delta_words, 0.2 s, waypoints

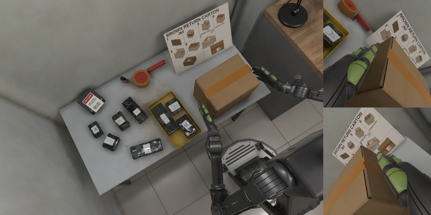R 431 1276 510, -98 14 -15, -11 31 94, 30, tips 55 104 74, 26 144 97, 5 153 102, -17 145 98, -39 121 88. L 215 1276 372, 59 14 80, 79 -32 -53, 30, tips 56 -104 75, 26 -143 97, 4 -153 102, -18 -145 97, -40 -122 86. Base. Camera 1482, -6 96 28, 100 6 0

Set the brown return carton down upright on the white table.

R left 14 down 17 near 23 tipaway 8 tipleft 5t501500500i500499500m500500500l500502497 L right 25 down 16 near 2 tipaway 8 ccw 1 tipleft 5 close 1t500500500r499501501l500500500 B500500500
